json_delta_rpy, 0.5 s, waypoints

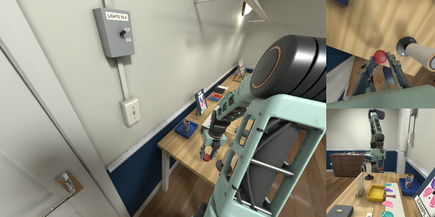R 349 -202 92, 1 0 -100, -22 -97 0, 42. Base. Camera 7 119 686, 82 -15 -56, -18 -98 0

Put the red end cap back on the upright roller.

{"arm": {"position": {"x": -4.5, "y": -27.7, "z": 72.0}, "rotation": {"roll": -0.2, "pitch": -0.1, "yaw": 58.1}, "grip": 0.23}, "base": {"forward": -0.1, "left": -0.1, "turn_left": 0.0}}
